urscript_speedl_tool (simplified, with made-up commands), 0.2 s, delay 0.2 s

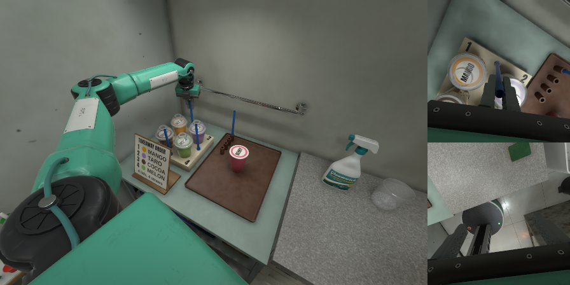R 515 238 50, 0 100 0, 77 0 -64, 110. L -122 464 796, 3 98 17, 99 -1 -17, 11. Base. Head 40 42. Camera 688, 0 67 74, 100 0 0

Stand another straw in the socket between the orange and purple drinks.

right: speedl(in_tool([0.000, 0.000, 0.000, 0.00, 0.00, 0.00]), a=5)
right: rq_move(0)
left: speedl(in_tool([-0.004, -0.001, 0.035, 0.00, 0.00, 0.00]), a=5)
left: rq_move(236)
set_base([0.000, 0.000, 0.00])
set_head([0.00, 0.00])
